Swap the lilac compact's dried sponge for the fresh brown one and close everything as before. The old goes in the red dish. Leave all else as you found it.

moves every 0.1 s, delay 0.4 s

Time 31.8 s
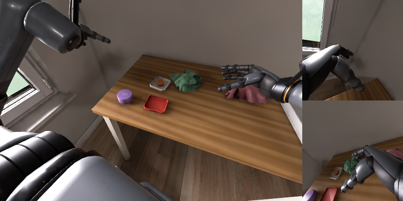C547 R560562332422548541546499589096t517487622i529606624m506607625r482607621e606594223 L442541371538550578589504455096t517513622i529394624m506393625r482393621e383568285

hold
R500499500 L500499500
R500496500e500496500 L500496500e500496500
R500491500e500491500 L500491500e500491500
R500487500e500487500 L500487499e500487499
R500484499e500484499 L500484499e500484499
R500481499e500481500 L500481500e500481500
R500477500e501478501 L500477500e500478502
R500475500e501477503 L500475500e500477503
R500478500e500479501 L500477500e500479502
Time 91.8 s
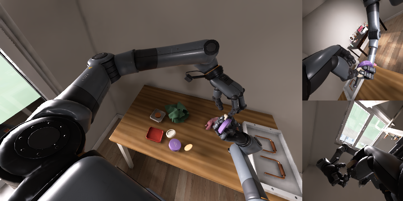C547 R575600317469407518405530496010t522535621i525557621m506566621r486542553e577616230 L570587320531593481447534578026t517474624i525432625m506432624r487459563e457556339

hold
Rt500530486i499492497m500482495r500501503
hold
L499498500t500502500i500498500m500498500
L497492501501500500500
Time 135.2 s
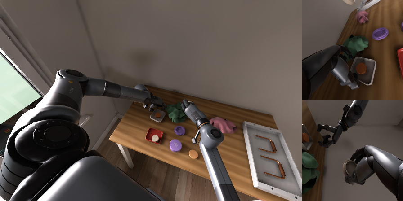C547 R556630359522538590425448540053t517512624i527581624m506581625r486543556e558625221 L510665380500600500404500472030t517486609i527422609m506456575r487460567e426567331

R512484491519493485500t500511499i500495500e516497500
R511485489520494485500e518497500
R512486488521495486500e519496499
R512487486521496486500e521495499
R511487484521496486500e522494500
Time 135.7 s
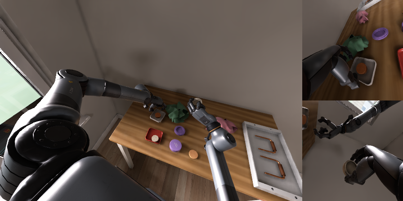C547 R563620355514498599408464512053t517512624i527581624m506581625r486543556e561624221 L510665380500600500404500472030t517486609i527422609m506456575r487460567e426567331

R512488482521496487500e517494501
R512488481522496488500e511495504
R511490479523497489500e508496505
R512490477523497490500
R513491476523497490500
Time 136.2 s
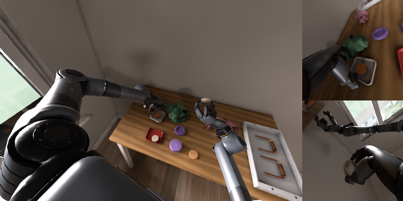C547 R568611347500458591401488494053t517512623i527581625m506581625r486543556e571621221 L510665380500600500404500472030t517486609i527422609m506456575r487460567e425567331

R513492474524498491500
R513493472524498492500
R513493471524498493500
R512494470525498493500
R512494470524497493500
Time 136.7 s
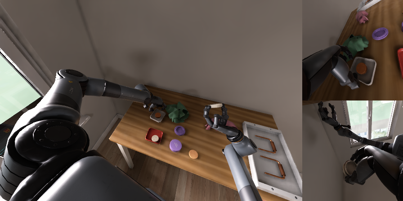C547 R574605333484425565401511489053t517512623i527581625m506581625r486543556e576619223 L510665380500600500404500472030t517486609i527422609m506456575r487460567e426567331

R511495474521498494500
R508495481516499496500
R504497489509499498500
R501499496504499499500
R500500499
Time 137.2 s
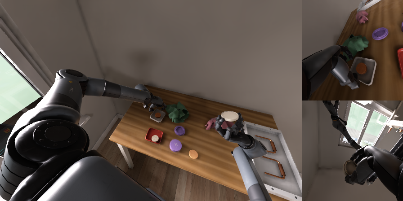C547 R581601316472408527404528494053t516512623i527581625m506581625r486543556e580616227 L510665380500600500404500472030t517486609i527422609m506456575r487460567e426567331

hold
hold
L501510498
L503520497
L503525497
L503523498
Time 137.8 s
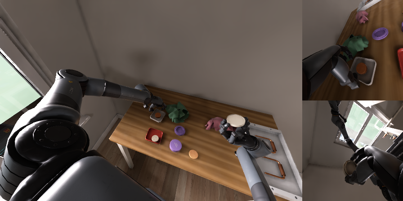C547 R582600312469407518405530495053t516512623i527581625m506581625r486543556e581615228 L510665380500600500404500472030t517486609i527422609m506456575r487460567e426567331

L501519498
L501513499
L500507499
hold
hold
